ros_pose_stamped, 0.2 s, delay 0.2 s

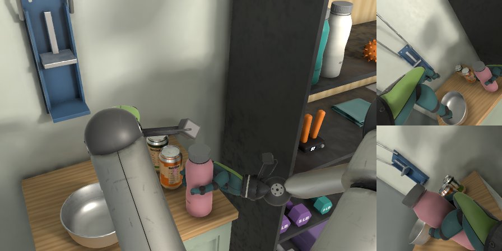R 502 241 106, 19 98 -1, 98 -19 0, 47, tips 15 9 125, 21 77 126, 4 65 126, -13 68 122, -28 86 109. L 431 419 327, 32 -14 -94, -86 37 -35, 92, tips 15 8 124, 21 -97 127, 4 -102 125, -12 -102 122, -28 -101 104. Camera -83 622 740, 70 -45 -55, -54 -84 0
right_pose: {position: {x: 0.5019, y: 0.2411, z: 0.1058}, orientation: {x: -0.548, y: -0.455, z: -0.541, w: 0.447}}
right_gripper: {position: 0.0469}
right_thumb: {thumb_x: 0.0154, thumb_y: 0.0087, thumb_z: 0.1246}
right_index: {index_x: 0.0208, index_y: 0.0766, index_z: 0.1257}
right_middle: {middle_x: 0.0041, middle_y: 0.0646, middle_z: 0.1256}
right_ring: {ring_x: -0.0126, ring_y: 0.0677, ring_z: 0.1225}
right_little: {little_x: -0.0276, little_y: 0.0861, little_z: 0.1092}
left_pose: {position: {x: 0.4305, y: 0.4189, z: 0.3268}, orientation: {x: -0.543, y: 0.821, z: -0.147, w: 0.096}}
left_gripper: {position: 0.0920}
left_thumb: {thumb_x: 0.0149, thumb_y: 0.0077, thumb_z: 0.1243}
left_index: {index_x: 0.0207, index_y: -0.0970, index_z: 0.1268}
left_middle: {middle_x: 0.0041, middle_y: -0.1016, middle_z: 0.1252}
left_ring: {ring_x: -0.0124, ring_y: -0.1021, ring_z: 0.1216}
left_little: {little_x: -0.0281, little_y: -0.1012, little_z: 0.1040}

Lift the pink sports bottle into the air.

right_pose: {position: {x: 0.5018, y: 0.2410, z: 0.1057}, orientation: {x: -0.548, y: -0.454, z: -0.541, w: 0.448}}
right_gripper: {position: 0.0189}
right_thumb: {thumb_x: 0.0178, thumb_y: 0.0486, thumb_z: 0.1152}
right_index: {index_x: 0.0207, index_y: 0.0542, index_z: 0.1206}
right_middle: {middle_x: 0.0040, middle_y: 0.0593, middle_z: 0.1208}
right_ring: {ring_x: -0.0117, ring_y: 0.0602, ring_z: 0.1192}
right_little: {little_x: -0.0276, little_y: 0.0830, little_z: 0.1093}
left_pose: {position: {x: 0.4443, y: 0.3904, z: 0.3271}, orientation: {x: -0.416, y: 0.888, z: -0.177, w: 0.080}}
left_gripper: {position: 0.0841}
left_thumb: {thumb_x: 0.0150, thumb_y: -0.0028, thumb_z: 0.1261}
left_index: {index_x: 0.0207, index_y: -0.0993, index_z: 0.1255}
left_middle: {middle_x: 0.0041, middle_y: -0.0980, middle_z: 0.1252}
left_ring: {ring_x: -0.0124, ring_y: -0.0989, ring_z: 0.1215}
left_little: {little_x: -0.0281, little_y: -0.0992, little_z: 0.1050}
